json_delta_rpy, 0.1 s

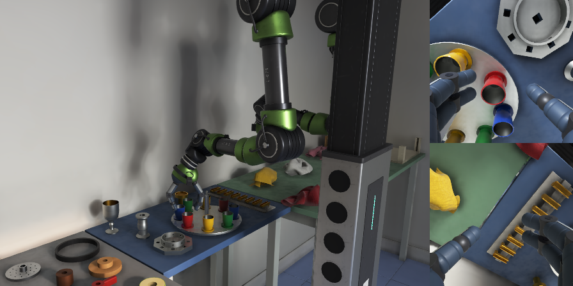R 413 -277 1003, 0 0 -100, -65 76 0, 47, tips 0 -33 146, 12 31 147, -12 31 147. L 383 222 907, -1 -1 -100, 64 77 -2, 57, tips 0 38 145, 12 -37 146, -12 -37 147. Base. Camera -530 1118 1410, 64 -74 -21, -75 -66 1

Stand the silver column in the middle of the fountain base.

{"right": {"position": {"x": 0.5, "y": -0.2, "z": -0.3}}, "left": {"position": {"x": 16.3, "y": 20.4, "z": 1.0}, "rotation": {"roll": -0.1, "pitch": 0.0, "yaw": 3.7}, "grip": 0.46}}
